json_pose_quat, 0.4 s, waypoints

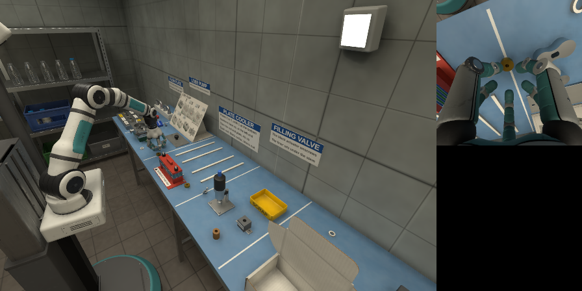R 490 424 71, 6 6 -100, 89 45 8, 46, tips 0 -31 147, 29 -9 147, 18 25 147, -18 25 146, -29 -10 147. Base. Camera 323 -829 786, 38 77 -51, 90 -44 0
{"arm": {"position": [0.490, 0.424, 0.071], "rotation": [0.013, 0.522, 0.852, 0.040], "gripper": 0.046, "thumb": [0.000, -0.031, 0.147], "index": [0.029, -0.009, 0.147], "middle": [0.018, 0.025, 0.147], "ring": [-0.018, 0.025, 0.146], "little": [-0.029, -0.010, 0.147]}, "base": [0.000, 0.000, 0.000]}

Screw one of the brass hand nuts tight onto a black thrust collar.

{"arm": {"position": [0.489, 0.424, 0.015], "rotation": [0.000, 0.523, 0.853, 0.000], "index": [0.030, -0.010, 0.147], "middle": [0.019, 0.025, 0.147], "little": [-0.030, -0.009, 0.147]}}
